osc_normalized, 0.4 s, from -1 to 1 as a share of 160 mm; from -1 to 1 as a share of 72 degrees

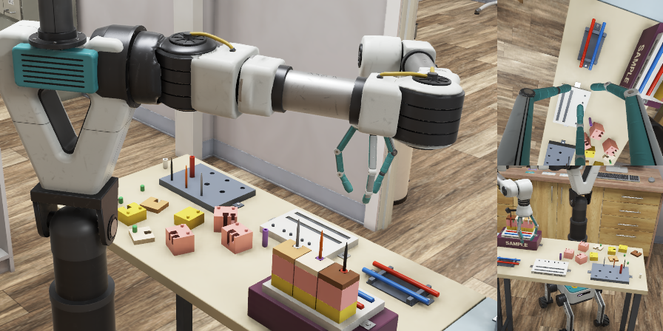R 311 -508 176, 0 1 -100, -66 75 1, 47, tips 0 -28 200, 27 16 200, -26 15 200. Base. Camera -1150 -524 902, 89 16 -42, 19 -98 3

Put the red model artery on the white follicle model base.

[-0.282, -0.423, -0.485, -0.003, -0.006, 0.131, 0.71, 0.000, 0.035, -0.012, -0.048, -0.032, -0.012, 0.049, -0.026, -0.012, 0.000, 0.000, 0.000]
